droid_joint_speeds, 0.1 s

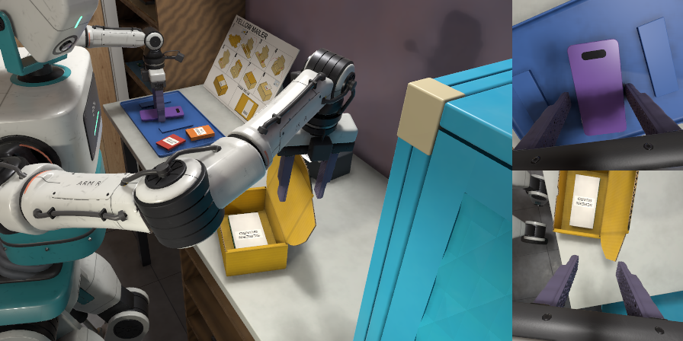R joints 111 38 -93 78 114 -96 -47, 515 -183 257, -3 21 -98, 100 0 -3, 60. L joints 102 107 -111 89 87 -81 -10, 259 647 21, 0 0 -100, 11 -99 0, 87. Torso joints 327. Base. Camera 285 -853 780, 17 81 -56, 98 -19 2

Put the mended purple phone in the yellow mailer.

[0.00, 0.00, 0.00, 0.00, 0.00, 0.00, 0.00, 0.53, -0.01, -0.04, -0.01, 0.02, 0.01, 0.02, 0.05, 0.63, 0.000, 0.000, 0.000, 0.00]
